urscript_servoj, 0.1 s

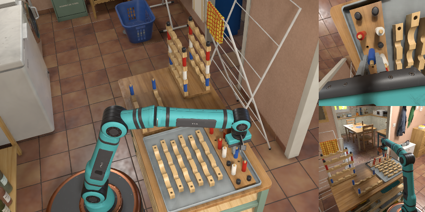R joints -1 16 80 0 84 -108, 827 13 955, 0 0 -100, -95 -33 0, 21. Base. Camera 610 -987 2300, -9 70 -71, 100 4 -8
servoj([-0.0165, 0.2877, 1.3912, 0.0033, 1.4583, -1.8874])
rq_move(207)
set_base([0.000, 0.000, 0.0000])

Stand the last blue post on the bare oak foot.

servoj([-0.0166, 0.1879, 1.4878, 0.0030, 1.4627, -1.8869])
rq_move(255)
set_base([0.000, 0.000, 0.0001])
